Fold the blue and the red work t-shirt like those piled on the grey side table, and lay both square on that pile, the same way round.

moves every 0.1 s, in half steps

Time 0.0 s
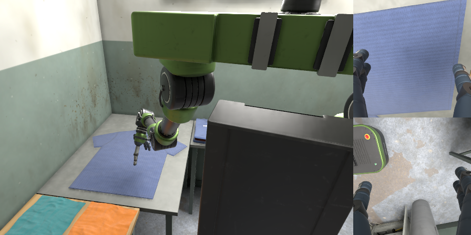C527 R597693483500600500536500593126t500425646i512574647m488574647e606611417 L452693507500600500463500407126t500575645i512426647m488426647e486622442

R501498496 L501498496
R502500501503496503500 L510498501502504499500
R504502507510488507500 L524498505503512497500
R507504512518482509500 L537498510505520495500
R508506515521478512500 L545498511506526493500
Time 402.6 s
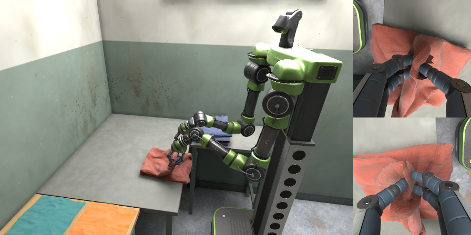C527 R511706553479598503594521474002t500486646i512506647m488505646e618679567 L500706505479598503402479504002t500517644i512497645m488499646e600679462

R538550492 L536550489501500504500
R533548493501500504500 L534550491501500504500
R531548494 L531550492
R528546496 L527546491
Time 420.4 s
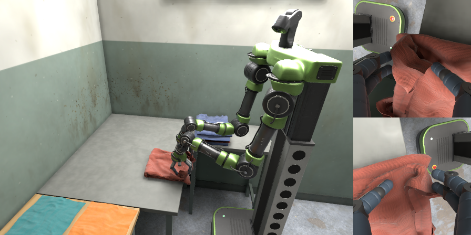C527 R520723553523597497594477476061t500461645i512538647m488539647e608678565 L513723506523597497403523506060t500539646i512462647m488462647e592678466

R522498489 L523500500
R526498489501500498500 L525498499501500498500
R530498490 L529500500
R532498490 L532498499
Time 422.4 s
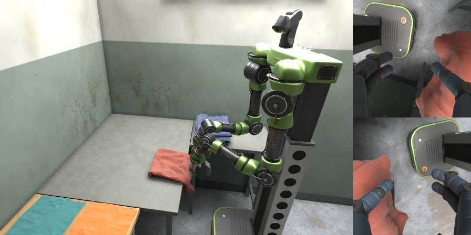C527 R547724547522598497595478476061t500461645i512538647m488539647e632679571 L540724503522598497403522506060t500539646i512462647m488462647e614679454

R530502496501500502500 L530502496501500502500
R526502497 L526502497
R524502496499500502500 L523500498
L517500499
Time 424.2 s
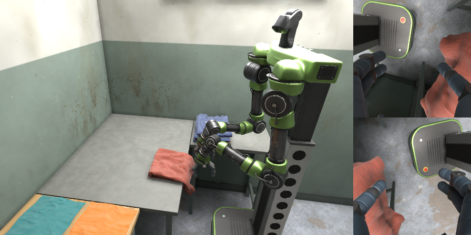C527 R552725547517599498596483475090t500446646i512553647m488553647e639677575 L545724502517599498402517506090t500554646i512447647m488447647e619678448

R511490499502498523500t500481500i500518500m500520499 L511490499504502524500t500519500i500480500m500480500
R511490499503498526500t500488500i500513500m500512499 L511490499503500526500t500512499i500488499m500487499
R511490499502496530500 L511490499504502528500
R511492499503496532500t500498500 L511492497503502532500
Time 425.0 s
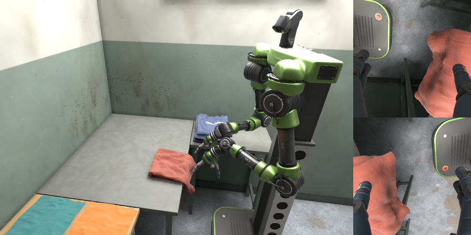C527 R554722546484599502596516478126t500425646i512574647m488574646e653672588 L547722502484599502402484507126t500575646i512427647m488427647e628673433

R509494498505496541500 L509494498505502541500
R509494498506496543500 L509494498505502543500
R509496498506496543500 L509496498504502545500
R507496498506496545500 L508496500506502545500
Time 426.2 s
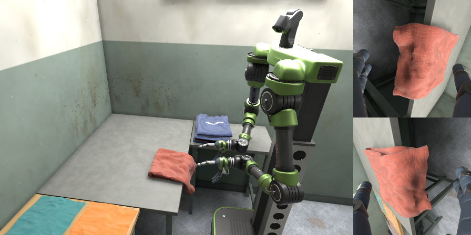C527 R555721547423563510562577488126t500425646i512574647m488574646e641666611 L548721501423563509437423506126t500575646i512427647m488427647e614669415

R496506501507498541500 L496506501503502540500
R494506500508498540500 L494506500504502538500
R494506500506498537500 L494506500502502538500
R494506500507498535500 L494506500502502536500
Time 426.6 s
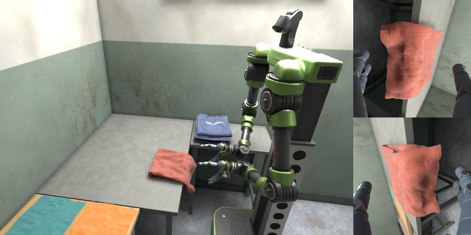C527 R553721547411545511544589492126t500425646i512574647m488574646e637669608 L546721501412545511455411505126t500575646i512426647m488427647e611671419

R494506500505500533500 L494506500503500534500
R492508500506500529500 L492506500504500530500
R492508500505500526500 L491506502503500528500
R491506502506500524500 L492506500501500525500
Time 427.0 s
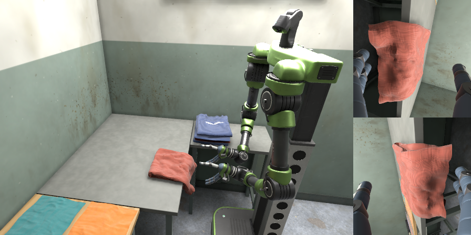C527 R552722547405529512529596495126t500425646i512574647m488574646e636671603 L545722501405529512471404503126t500575646i512426647m488427647e611673424

R494506500504500522500 L494506500502500521500
R496504501503500518500 L496506501501500519500
R496504499503500513500
hold
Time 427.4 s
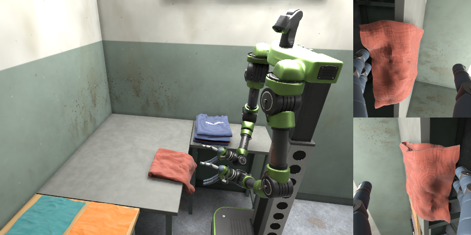C527 R551723547403518513518598497126t500425646i512574647m488574646e635673598 L544723501403518513482402502126t500575646i512426647m488427647e612675429

hold
L500500500
hold
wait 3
R499500502 L500500500
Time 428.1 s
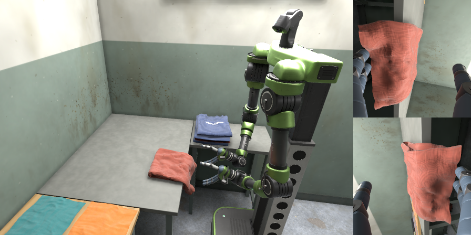C527 R551723547402517513517599498126t500425646i512574647m488574646e635674597 L544723502402517513483402502126t500575646i512426647m488427647e612675429

L498500499
hold
hold
hold
L500502500
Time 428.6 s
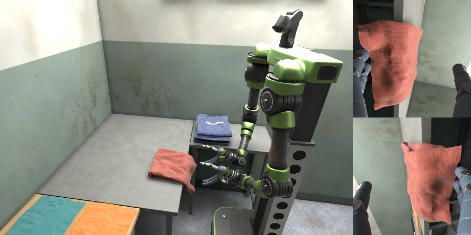C527 R550723547402517513517599498126t500425646i512574647m488574646e636673597 L543723502402518513483402502126t500575646i512426647m488427647e612675429

R500508500e501510502 L500510500e500510500
R500524500e501526502 L500526500e500526500
R500546500e500544500 L500544500e499544502
R502562501e497556495 L500560500e499556504
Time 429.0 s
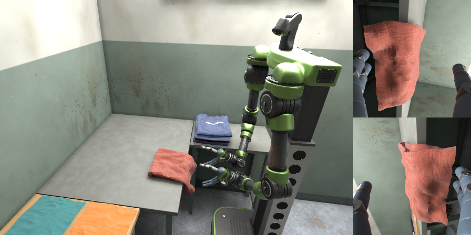C527 R550727547402517513517599498126t500425646i512574647m488574646e636676597 L543727502402518513483402502126t500575646i512426647m488427647e612678430

R500568500e497560495 L501568498e498560506
R500568500e497560495 L502568499e498560506
R500560500e499558498 L502562499e499558502
R502548501e502554507 L502548501e502556494
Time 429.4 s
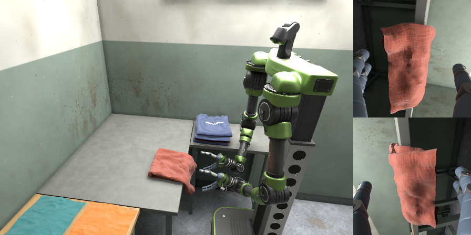C527 R550738547402517513517599498126t500425646i512574647m488574646e635686596 L543738502402517513483402502126t500575646i512426647m488427647e612687431

R502530501e504540509 L500530500e503542490
hold
hold
hold
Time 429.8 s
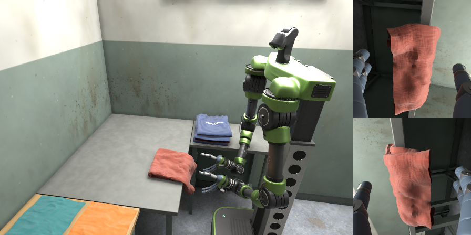C527 R550740547402517513517599498126t500425646i512574647m488574646e636691598 L543740501402518513483402502126t500575646i512426647m488427647e612692429

hold
R496502501499500502500 L498504499501500502500
R491504502501500504500 L492510498501500504500
R486504504500500506500 L487516496502500507500
R482506505502500509500 L482520497502500509500
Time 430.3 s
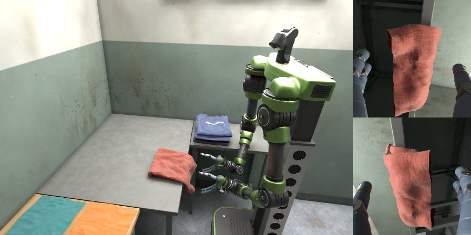C527 R549741548402515513515599498126t500425646i512574647m488574646e636691596 L542741501402516513484401502126t500575646i512426647m488427647e613693431

R477506506502500509500 L478522496501500511500
R473506507501500511500 L476520497501502511500
R469504508501500511500 L469516498501500511500
R465504507 L465512498502500509500
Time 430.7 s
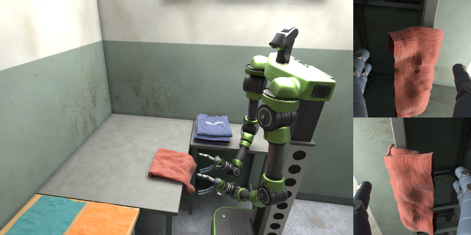C527 R545741549401510513510600499126t500425646i512574647m488574646e638693590 L538744501401510513490400501126t500575646i512426647m488427647e614694437

R462502508500500508500 L463508500502500509500
R462502508500500506500 L461504499
R462500508500500506500 L461502499500500506500
R464500509501500504500 L461500499
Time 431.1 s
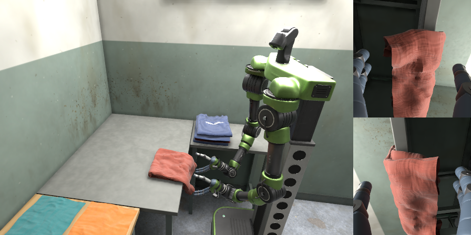C527 R539742550401506513506600499126t500425646i512574647m488574646e638694584 L532745501401506513494400500126t500575646i512426647m488427647e615695443

R465500507501500504500 L462500502501500504500
R469500506 L465500500
R474500505 L468500501
R479500502 L475500501499500502500
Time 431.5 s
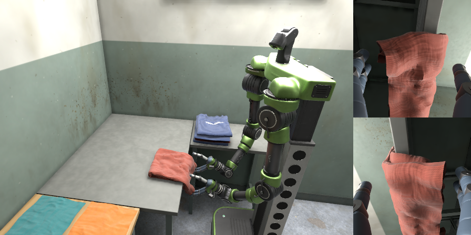C527 R534742551401504513504600499126t500425646i512574647m488574646e637695580 L527745501401504513496400500126t500575646i512426647m488427647e615696447

R487500503
hold
L498500501
hold
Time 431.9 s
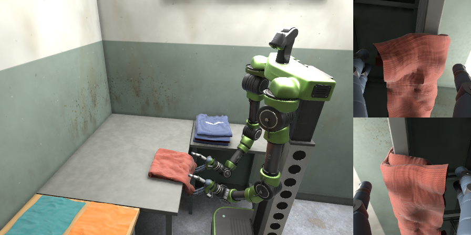C527 R532742551401504513504600499126t500425646i512574647m488574646e637695579 L525745501401503513497400500126t500575646i512426647m488427647e614696449

hold
hold
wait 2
R500498500 L498500499501500504500
R500498500501500502500 L496504499502500509500
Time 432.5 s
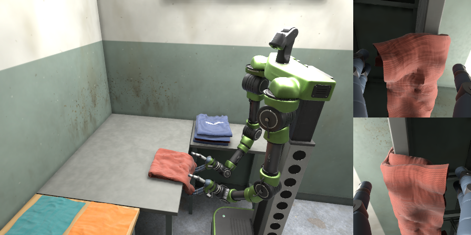C527 R532742551401504513504600499126t500425646i512574647m488574646e637695579 L524745501401502513498400500126t500575646i512426647m488427647e614696449

R498496499 L492506498502500515500
R498496499 L490508497501500519500
R498496501499500502500 L490508499503500519500
R498496501 L492508500501500517500
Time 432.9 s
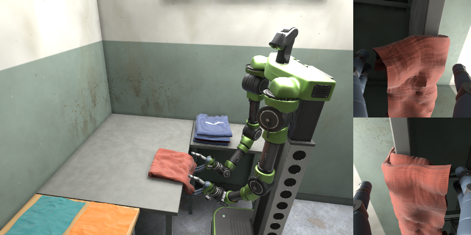C527 R532741551401503513503600500126t500425646i512574647m488574646e637695578 L523747501401493513507400499126t500575646i512426647m488427647e609697456

R498496499499500502500
hold
hold
hold
hold
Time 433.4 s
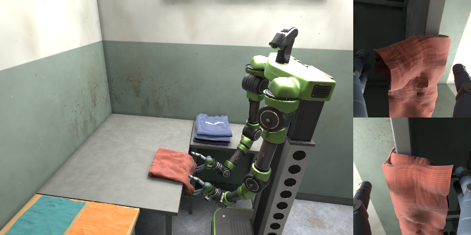C527 R532741551401502513502600500126t500425646i512574647m488574646e636695578 L522747501401489513510401499126t500575646i512426647m488427647e605697461

R502500501
hold
R502498501t500505500i500495500m500495500 L500496500t500495500i500505500m500505500
R502496501 L500494500
R502494501m500495500 L500490500501500498500i500504500m500505500
R502494499501500498500t500504500i500497500m500495500 L501488498t500496500i500504500m500504500
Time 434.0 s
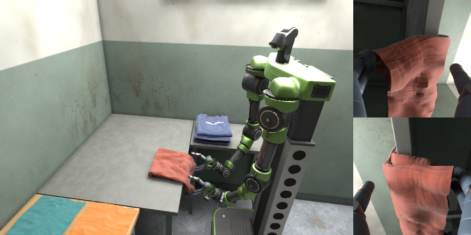C527 R532741551401502513502600500122t500430646i512569647m488568647e637695578 L522746501401490513510401499121t500570646i512432647m488432647e606697460

R502492499t500504500i500496500m500495500 L502488499501500496500t500496500i500504500m500505500
R502492499t500504500m500495500 L502488499499500496500t500496500i500504500
R502492499499500498500t500504500i500497500m500496500 L504488499t500496500i500504500m500504500
R504494499t500504500i500497500m500496500 L504488499499500496500t500496500i500504500m500504500
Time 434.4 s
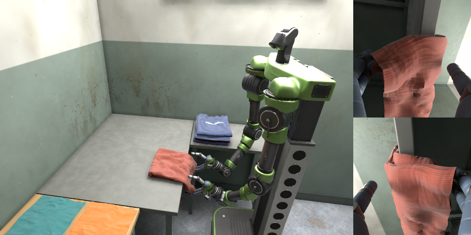C527 R532739551401503513503600500112t500435646i512565647m488562647e638695579 L522745501401492513508400499111t500565646i512437647m488437647e609697456

R504494499499500496500t500504500i500497500m500496500 L504490499t500496500i500504500m500504500
R506494500t500504500i500497500m500496500 L504490499499500496500t500497500i500504500m500504500
R506492500t500503499i500497499m500495500 L506490500499500496500t500497500i500504500m500504500
R506494500501500496500t500503499i500497499m500495500 L507490498499500496500t500497500i500504500m500504500
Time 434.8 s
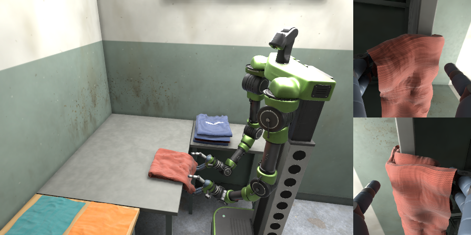C527 R533739551401505513505600499103t500440646i512561647m488558647e639694581 L523743501401494513506400499102t500561646i512441647m488442647e612697453

R506494500499500496500t500504500i500497500m500495500 L509490498499500496500t500497500i500504500m500504500
R509494498499500496500t500505500i500495500m500495500 L511494499500500494500t500497500i500504500m500505500
R511496499499500496500t500506500i500495500m500495500 L515494500500500494500t500497500i500504500m500505500
R513496497499500496500t500505500m500495500 L515494498500500494500t500497500i500504500m500505500
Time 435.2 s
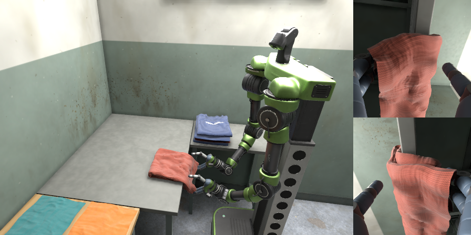C527 R534738551401508513507600499092t500445645i512556647m488552647e641694583 L524742501401497513503400499094t500557646i512446647m488447647e614696450

R513496497499500496500t500505500i500495500m500495500 L518494497500500494500t500497500i500504500m500505500
R515496498499500496500t500505500i500495500m500495500 L518494497500500494500t500497500i500504500m500505500
R515494498499500496500t500505500i500495500m500495500 L518494497500500494500t500497500i500504500m500505500
R515496500t500505500i500495500m500495500 L519494497500500494500t500496500i500504500m500505500
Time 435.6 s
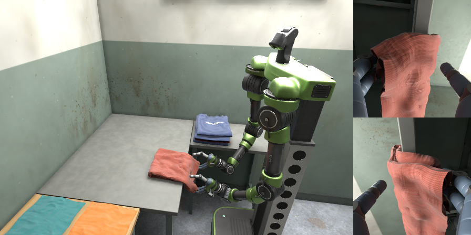C527 R536738551401510513510599498081t500451645i512551647m488546647e642693585 L527742500401501513499400500086t500554646i512450647m488452647e616696446

R513494499499500496500t500505500i500495500m500495500 L517492499499500496500i500504500m500505500
R513494497t500505500i500495500m500495500 L517492499499500496500t500496500i500504500m500505500
R513494497501500496500t500505500i500495500m500495500 L517492499499500496500t500496500i500504500m500505500
R513494499t500505500i500495500m500495500 L517490499500500494500i500505500m500505500
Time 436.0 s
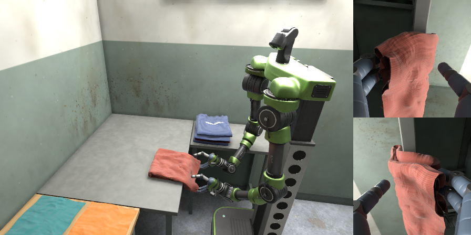C527 R538737551402512513512599498069t500457645i512545647m488541647e643692588 L529741500401504513496400500076t500550646i512454647m488458647e618695442

R511492499501500498500t500505500i500495500m500495500 L517490499500500494500t500496500i500505500m500505500
R511492499499500498500t500505500i500495500m500495500 L516490496500500494500t500496500i500505500m500505500
R511492499t500505500i500495500m500495500 L515490498499500496500t500496500i500505500m500505500
R513492497t500505500i500495500m500495500 L516490496499500496500t500496500i500505500m500505500
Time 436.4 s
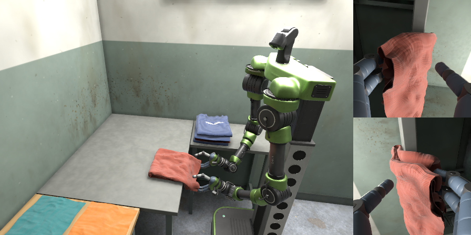C527 R539736550402514513513599498058t500462645i512539647m488536647e644692590 L532739500401507513493400500067t500545646i512460647m488463647e619694438

R513492497501500498500t500505500i500495500m500495500 L517490499499500496500t500496500i500505500m500505500
R511492499501500498500t500505500i500495500m500495500 L515490498499500496500t500496500i500505500m500505500
R511492499t500505500i500495500m500495500 L515490498499500496500t500496500i500505500m500505500
R509492498501500498500t500505500i500495500m500495500 L513488499499500496500t500495500i500505500m500505500
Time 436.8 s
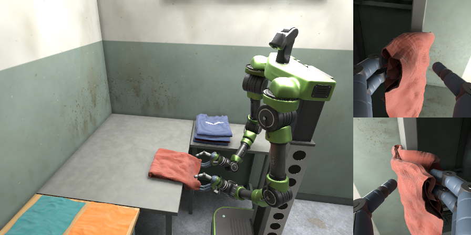C527 R541735550402515513514599498047t500468645i512534647m488530647e644691592 L534738500401510513490400501057t500541646i512465647m488468647e619693434

R509492498t500505500i500495500m500495500 L513488499499500496500t500495500i500505500m500505500
R509492498499500498500t500505500i500495500m500495500 L511488499t500495500i500505500m500505500
R508492500t500505500i500495500m500495500 L511490497499500496500t500495500i500506500m500505500
R506490500t500505500i500495500m500495500 L509488498t500495500i500506500m500505500
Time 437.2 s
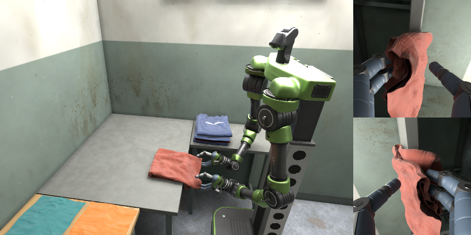C527 R542734550402516513516599498036t500474645i512528647m488525647e644690594 L536736499402512513488401501045t500535646i512471647m488474647e619692431

R506490500t500505500i500495500m500495500 L508488500t500494500i500506500m500505500
R506492500t500505500i500495500m500495500 L508488500501500498500t500494500i500506500m500505500
R506492500501500498500t500505500i500495500m500495500 L509488498499500496500t500494500i500506500m500505500
R504492499t500505500i500495500m500495500 L509488498t500494500i500506500m500505500
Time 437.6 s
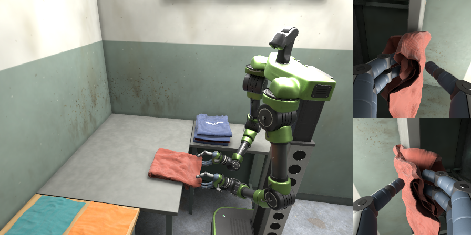C527 R543732550402516513516599498024t500480645i512523647m488519647e645690596 L537734499402514513486401501032t500528646i512478647m488480647e619691429

R504492499t500505500i500495500m500495500 L507488498t500494500i500506500m500506500
R504492499t500505500i500495500m500495500 L506488500501500498500t500494500i500506500m500506500
R506494500t500505500i500495500m500494500 L506488500t500494500i500506500m500506500
R504492499t500505500i500495500m500494500 L506488500501500498500t500494500i500506500m500506500
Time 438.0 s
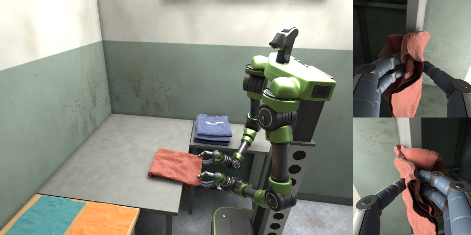C527 R544731550402517513517599498012t500486645i512517647m488513647e645689597 L538733499402515513485401502019t500521646i512485647m488486647e619691426

R504492499t500505500i500495500m500494500 L506488500t500494500i500506500m500506500
R504492499t500505500i500495500m500494500 L504488499501500498500t500494499i500506499m500506499
R504494499t500505500i500495500m500494500 L504488499t500493499i500507499m500506499
R502494499t500505500i500495500m500494500 L504488499499500498500t500494500i500506500m500506500
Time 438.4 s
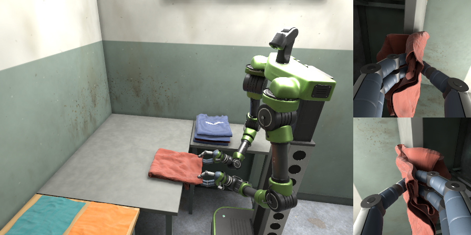C527 R544730550402517513517599498003t500491646i512512647m488508648e645689598 L539731499402516513484401502007t500515646i512491647m488492647e618690425

R502494501501500498500t500506500i500494500m500493499 Lt500494500i500506500
Rt500502499i500493499m500492498 Lt500499499i500507499m500506499
Ri500493499m500495498 Lt500496499
Ri500492499 Lt500484493i500512494m500512494
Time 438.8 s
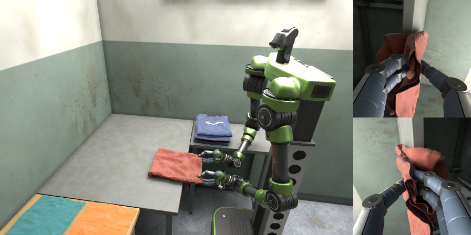C527 R544729550402518513518598498001t500489647i512508648m488507649e645689599 L539730499402517513483401502005t500516647i512494648m488494648e618690424

Ri500492499 Lt500472486i500519489m500520489
Rt500509496i500494497m500492496 Lt500465479i500526484m500526484
Rt500521489i500486492m500482491 Li500526485m500526485
Rt500531482i500478487m500474486 Lt500467480
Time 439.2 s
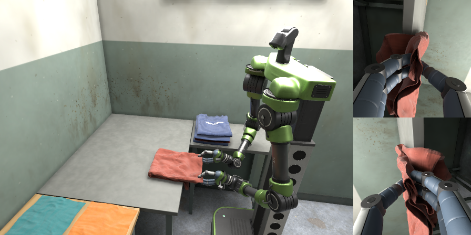C527 R544729550402518513518598498000t500490646i512506647m488506648e645688599 L539730499402517513483401502001t500513646i512494647m488495647e618690424

Rt500533479i500475485m500472484 Lm500525486
hold
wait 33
R500498500 L500496500
R498488499499500498500 L498488499501500498500
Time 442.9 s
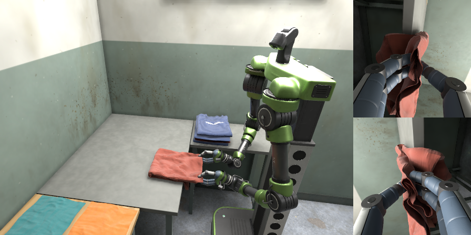C527 R544729550402518513518598498000t500491646i512505647m488505647e645688599 L539730499402517513483401502001t500513646i512494647m488495647e618690424

R496478501499500496500 L496476499501500496500
R495466503498500493500 L494466498500500494500
R493460504498500493500 L494458500500500492500
R490454506498500491500 L491454502498500491500
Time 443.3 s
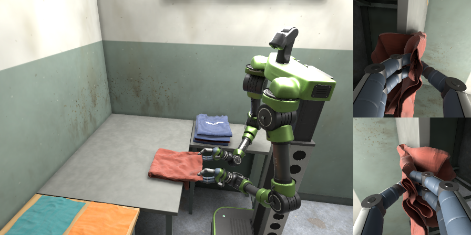C527 R543725550403521512521598497000t500491646i512505647m488505647e647687600 L538725499403521513479402502001t500513646i512494647m488495647e620688421

R488452505498500491500 L487450501498500491500
R484448506499500489500 L485448500499500489500
R482446503499500487500 L483446501499502489500
R478444504499500487500 L479444502499502487500
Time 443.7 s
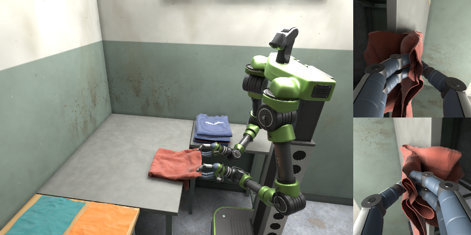C527 R541717551405527512527596496000t500491646i512505647m488505647e652685601 L536717499404527513474404503001t500513646i512494647m488495647e623686418

R474442503498500485500 L474442503498500485500
R470440504498500485500 L470440504499500483500
R465440505497500482500 L466438503499500483500
R461438506499500481500 L462438504497500482500
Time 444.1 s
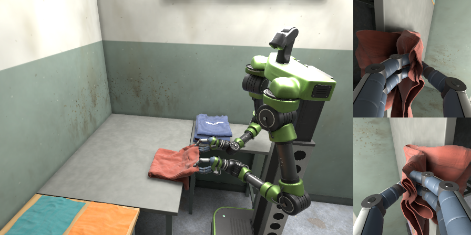C527 R536708552408536512536593495000t500491646i512505647m488505647e657684599 L531708500407535512465406504001t500513646i512494647m488495647e628685418

R457438506497500481500 L457436505497500481500
R453436505497500481500 L452436507497500481500
R446438506497500481500 L448436506499500481500
R440436506497498481500 L440436508499502481500
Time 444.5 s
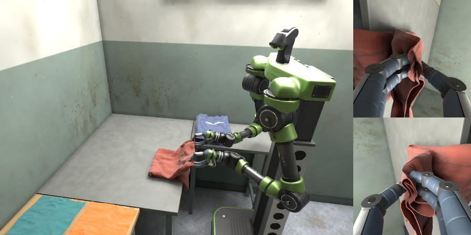C527 R529699553412547512546588494000t500491645i512505647m488505647e658686592 L523699501412546511455411506001t500512645i512494647m488495647e632687424

R431436508497498481500 L431434508498502479500
R425434508497498481500 L425436508498502479500t500468481
R425438508497498481500 L426438510497500481500
R440454506 L440452508498502485500
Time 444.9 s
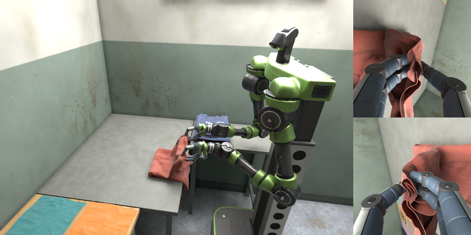C527 R517690554418556511556583492000t500492645i512505647m488505647e651691581 L512690502417555511445417507001t500512645i512494647m488495647e630691436

R462474504 L459472505
R485508502501500502500 L483506501499500502500
R504540501501500511500 L502538501501500511500
R517570499503502519500 L517568499503500519500
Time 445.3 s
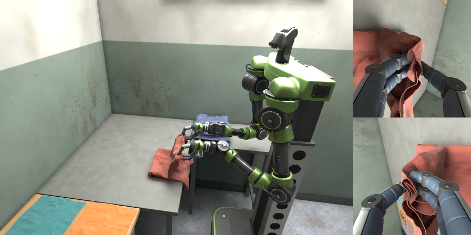C527 R514691555417555511555583492000t500492645i512505647m488505647e648693578 L509691502417555511445417507001t500512645i512494647m488495647e628693441

R526586497504500524500 L523586498503500526500
R529588494503500526500 L530590498503500526500
R531582492503498526500 L531584500503502526500
R531572492503498526500 L534574499503502526500
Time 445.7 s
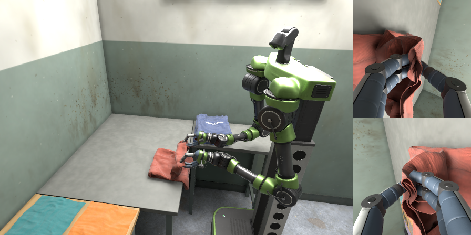C527 R518705554411544513543590494000t500492645i512505647m488505647e653690582 L513704502411544511457410505001t500512645i512494647m488495647e631691435

R536566491504498524500 L536566498504502524500
R538560492502498523500 L540560499502502521500
R541556493502498521500 L540556497502502521500
R541552495503498519500 L540552497503502519500
